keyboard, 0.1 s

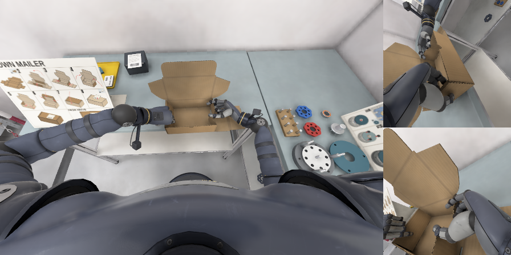R 90 535 351, -98 20 -7, -9 -6 99, 29, tips 26 20 124, 19 84 126, 6 44 73, -10 40 65, -21 39 59. L -115 550 299, -3 91 40, -99 2 -11, 5, tips 16 -35 123, 15 -65 125, 6 -45 68, -10 -41 61, -21 -40 55. Base. Head -2 64. Camera 1448, 0 90 44, 100 0 0

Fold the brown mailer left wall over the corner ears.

R> z10 L> r1 l2 x4 thumb 0 -1 0 index 1 2 -1
